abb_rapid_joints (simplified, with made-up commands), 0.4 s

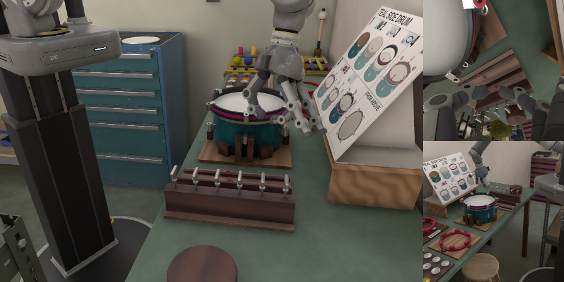R joints -47 52 -23 85 -9 63 13, 592 261 156, -2 -24 -97, 100 -8 0, 17, tips 0 -21 158, 30 125 157, 0 19 160, -30 123 159. Torso joints 890. Base. Camera 954 -342 468, -59 65 -47, 75 66 -2
MoveAbsJ [-46.5,51.5,-22.7,85.0,-9.3,63.4,13.0], v10, fine, tool0;
g_MoveTo 17.1;
Set_thumb [0.0,-21.5,157.9];
Set_index [30.3,124.6,157.2];
Set_middle [0.0,18.9,160.1];
Set_ring [-30.3,122.8,158.8];
Set_torso [890.1];
Set_base [0.0,0.0,0.0];

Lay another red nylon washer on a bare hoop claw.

MoveAbsJ [-35.3,47.4,-15.1,101.7,-10.5,33.8,-7.9], v300, fine, tool0;
Set_thumb [0.0,-20.9,158.0];
Set_index [30.3,124.2,157.6];
Set_middle [0.0,18.3,160.1];
Set_ring [-30.3,124.8,156.8];
Set_base [-0.1,0.0,0.0];
